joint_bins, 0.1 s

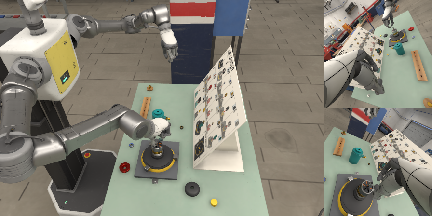R joints 59 80 -66 121 91 -37 -6, 591 -252 144, 5 9 -99, 53 84 10, 4, tips 17 36 122, 18 65 124, 7 47 75, -11 45 67. L joints 43 59 -21 126 83 -82 5, 571 218 234, 0 0 -100, -54 84 0, 14, tips 16 -29 122, 18 -72 124, 7 -47 80, -11 -43 72. Torso joints 777. Base. Camera 729 -917 910, -13 74 -66, 99 14 -4

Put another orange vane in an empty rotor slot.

129 127 129 134 121 129 139 15 128 128 128 128 128 128 129 127 127 128 128 128 128 128 128 128 128 128 128 34 128 128 128 128 128 128 128 128 128 128 128 128 128 128 128 128
